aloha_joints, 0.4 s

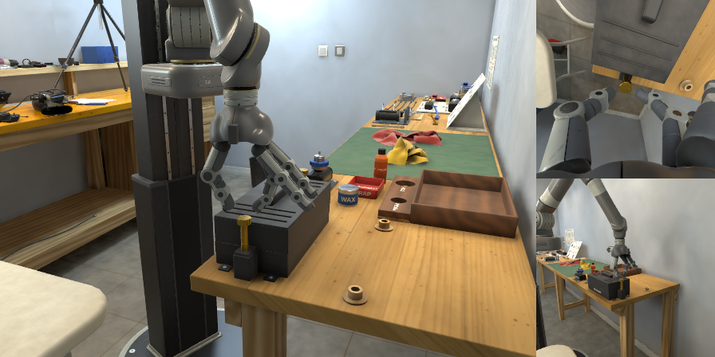R joints 37 40 15 114 -28 34 -54, 506 -210 160, 0 0 -100, 81 59 0, 33, tips 0 -29 176, 30 124 157, 0 27 178, -30 122 159. Torso joints 983. Base. Camera 1079 -689 440, -69 66 -30, 69 72 0
[0.653, 0.693, 0.255, 1.981, -0.493, 0.585, -0.935, 0.22, 0.000, -0.029, 0.176, 0.030, 0.124, 0.157, 0.000, 0.027, 0.178, -0.030, 0.122, 0.159, 0.983, 0.000, 0.000, 0.000]

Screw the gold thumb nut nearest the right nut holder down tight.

[0.757, 0.743, 0.381, 1.971, -0.691, 0.613, -1.401, 0.22, 0.000, -0.029, 0.176, 0.030, 0.125, 0.157, 0.000, 0.028, 0.178, -0.030, 0.126, 0.156, 0.982, 0.000, 0.000, 0.000]
